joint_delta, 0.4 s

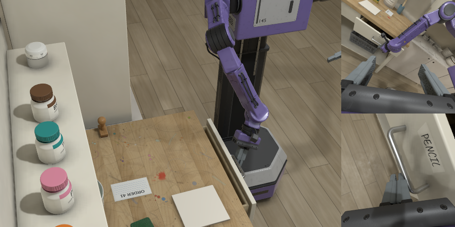R joints 97 21 27 89 45 59 83, 537 -298 22, 35 -43 -83, -20 -90 38, 5. L joints 134 37 27 101 44 -62 108, 496 80 365, -7 -91 -40, -90 -11 42, 94. Torso joints 784. Camera 1687 -931 1390, -72 22 -66, 28 96 1

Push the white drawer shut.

R509581455480486423484504 L494496502496501502499500 T502
